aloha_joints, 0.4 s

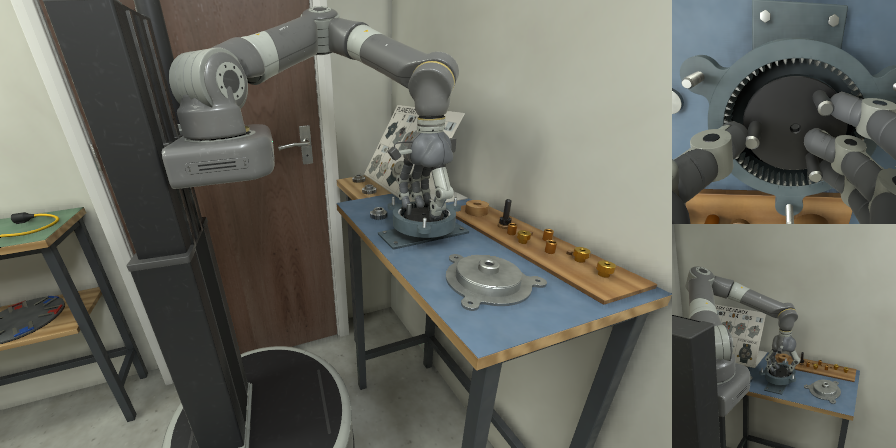R joints -48 72 -75 120 -75 -83 40, 513 -71 76, 0 2 -100, -11 99 2, 44, tips 0 -41 175, 30 43 178, 0 26 176, -30 42 178. Torso joints 862. Camera 176 -758 372, 15 90 -41, 98 -19 -7
[-0.840, 1.254, -1.317, 2.092, -1.314, -1.440, 0.693, 0.29, 0.000, -0.041, 0.175, 0.030, 0.043, 0.178, 0.000, 0.026, 0.176, -0.030, 0.042, 0.178, 0.862]

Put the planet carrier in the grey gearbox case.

[-0.835, 1.261, -1.302, 2.092, -1.302, -1.430, 0.682, 0.19, 0.000, -0.018, 0.169, 0.030, 0.025, 0.175, 0.000, 0.026, 0.175, -0.030, 0.025, 0.175, 0.862]
